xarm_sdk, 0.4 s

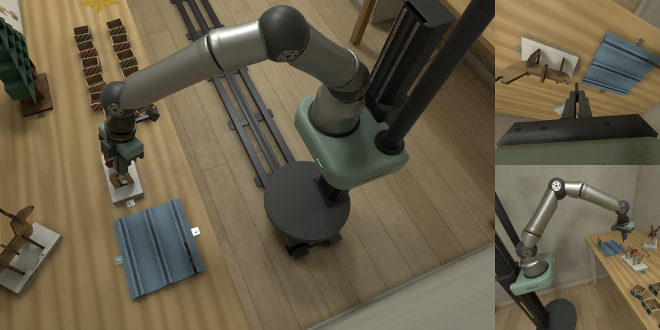R 684 -2 998, 28 14 -95, -44 90 0, 5. Base. Camera 574 517 1816, -21 -44 -87, -92 38 3
arm.set_servo_cartesian([683.9, -2.1, 997.8, 179.9, 17.9, -154.1])
arm.set_gripper_position(41)
base.move(0.0, 0.0, 0.0)

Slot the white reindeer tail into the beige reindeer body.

arm.set_servo_cartesian([702.6, -22.1, 993.8, 179.8, 18.3, -171.7])
arm.set_gripper_position(0)
base.move(0.0, -0.1, 0.0)
